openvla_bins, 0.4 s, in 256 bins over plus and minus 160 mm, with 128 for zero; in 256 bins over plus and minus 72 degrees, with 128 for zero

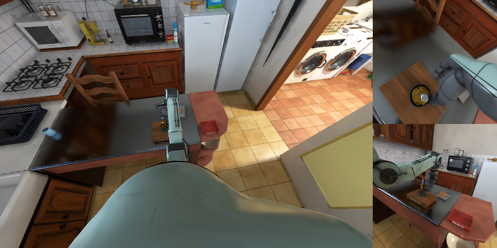R -163 -37 938, 1 83 56, -49 -49 73, 55, tips 17 17 148, 27 90 150, 5 91 150, -16 91 146. Camera 852, 0 -57 -82

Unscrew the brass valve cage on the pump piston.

110 131 129 129 153 121 105 130 132 128 128 128 128 128 128 128 128 128 128
